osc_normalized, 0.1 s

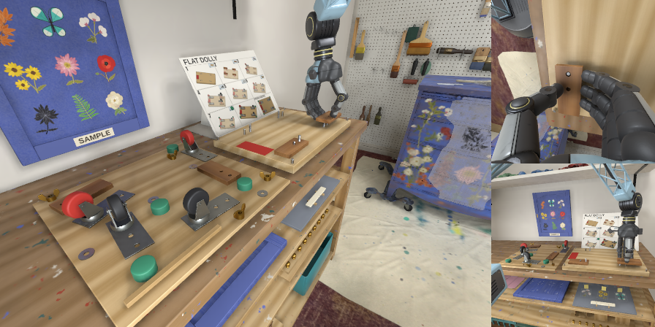R 488 -549 72, -17 6 -98, 96 -23 -18, 30, tips 0 -30 176, 30 23 177, 0 24 178, -30 25 177. Base. Camera 357 304 321, 42 -77 -48, -89 -46 -4

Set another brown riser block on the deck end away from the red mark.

[0.001, -0.003, -0.018, 0.000, 0.000, 0.000, 0.80, 0.000, 0.000, 0.000, 0.000, 0.000, 0.000, 0.000, 0.000, 0.000, 0.000, 0.000, 0.000, 0.000, 0.000, 0.000]
